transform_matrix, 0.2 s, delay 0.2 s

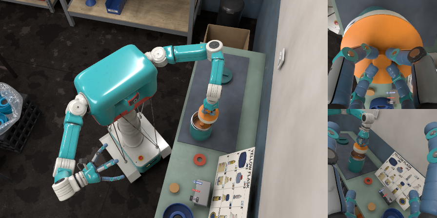R 484 -288 1337, 9 99 -10, 90 -12 -41, 126, tips 0 -73 123, 72 0 123, 0 72 123, -72 0 123. L 449 315 1016, 0 0 -100, 19 98 -1, 19, tips 0 15 122, 16 0 122, 0 -17 122, -16 0 122. Base. Camera 930 -341 2495, -39 28 -88, 62 79 -2
right matrix: 0.422 0.902 0.089 0.484 0.052 -0.122 0.991 -0.288 0.905 -0.413 -0.098 1.337; gripper: 0.126; thumb: 0.000 -0.073 0.123; index: 0.072 0.000 0.123; middle: 0.000 0.072 0.123; ring: -0.072 0.000 0.123
left matrix: -0.982 0.190 -0.004 0.449 0.190 0.982 -0.005 0.315 0.003 -0.005 -1.000 1.016; gripper: 0.019; thumb: 0.000 0.015 0.122; index: 0.016 0.000 0.122; middle: 0.000 -0.017 0.122; ring: -0.016 0.000 0.122
base: 0.000 0.000 0.000

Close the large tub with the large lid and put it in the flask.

right matrix: 0.422 0.902 0.089 0.484 0.052 -0.122 0.991 -0.287 0.905 -0.414 -0.098 1.337
left matrix: -0.982 0.190 -0.005 0.442 0.190 0.982 -0.008 0.282 0.003 -0.009 -1.000 1.002; gripper: 0.004; thumb: 0.000 -0.007 0.108; index: -0.015 0.000 0.099; middle: 0.000 0.015 0.099; ring: 0.015 0.000 0.100
